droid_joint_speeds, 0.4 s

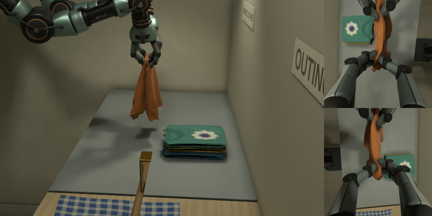R joints 43 -12 67 11 -102 10, 635 -56 299, 10 36 -93, 100 -1 10, 3, tips 0 -11 146, 12 7 148, -12 13 146. L joints 42 -12 68 11 -102 9, 634 52 301, 10 -36 -93, -99 1 -11, 3, tips 0 7 146, 12 -9 148, -12 -16 146. Torso joints 899. Base. Camera 721 -1482 628, -2 94 -33, 100 3 2

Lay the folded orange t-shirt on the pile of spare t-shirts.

[0.00, -0.01, -0.01, -0.01, 0.00, 0.00, 1.00, 0.000, 0.000, 0.000, 0.000, 0.000, 0.000, 0.000, 0.000, 0.000, 0.00, 0.01, 0.00, 0.01, 0.00, 0.00, 1.00, 0.000, 0.000, 0.000, 0.000, 0.000, 0.000, 0.000, 0.000, 0.000, 0.000, -0.023, -0.195, -0.037]
